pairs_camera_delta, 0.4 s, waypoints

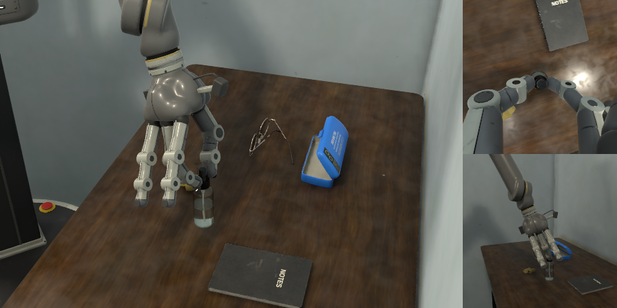R -51 29 1031, 29 92 28, -56 40 -72, 16, tips 0 -20 175, 30 117 164, 0 20 178, -30 117 164. Camera 1444, 1 -83 -56

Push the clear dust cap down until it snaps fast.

position x=+0 y=+2 z=+1 rotation rx=+1.0 ry=+0.4 rz=-0.6 grip=-15 thumb thumb_x=+0 thumb_y=+5 thumb_z=-1 index index_x=+0 index_y=+0 index_z=+0 middle middle_x=+0 middle_y=-8 middle_z=-3 ring ring_x=+0 ring_y=+0 ring_z=+0
